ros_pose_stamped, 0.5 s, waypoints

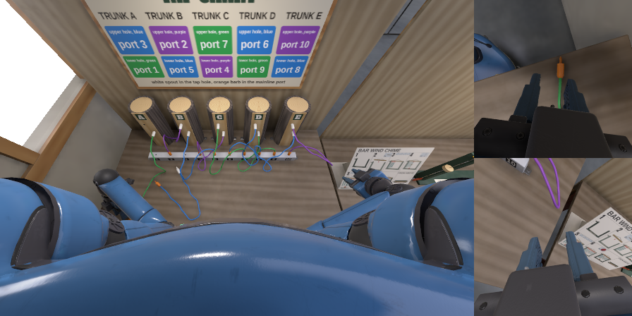R 332 -462 1136, 59 -9 -80, 53 -71 47, 37. L 211 533 969, -45 15 -88, 45 89 -7, 36. Base. Head 0 62. Camera 95 0 1738, 47 0 -88, 0 -100 0
right_pose: {position: {x: 0.3318, y: -0.4623, z: 1.1362}, orientation: {x: 0.882, y: 0.350, z: 0.273, w: 0.158}}
right_gripper: {position: 0.0366}
left_pose: {position: {x: 0.2107, y: 0.5334, z: 0.9689}, orientation: {x: -0.232, y: -0.941, z: -0.022, w: 0.245}}
left_gripper: {position: 0.0356}
base: {forward: 0.0000, left: 0.0000, turn_left: 0.000}
head: {pan: 0.000, tilt: 1.081}

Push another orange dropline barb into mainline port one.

right_pose: {position: {x: 0.3318, y: -0.4622, z: 1.1363}, orientation: {x: 0.882, y: 0.350, z: 0.273, w: 0.158}}
left_pose: {position: {x: 0.1972, y: 0.5558, z: 0.9088}, orientation: {x: -0.155, y: -0.955, z: -0.042, w: 0.249}}
base: {forward: 0.0000, left: -0.0002, turn_left: 0.000}
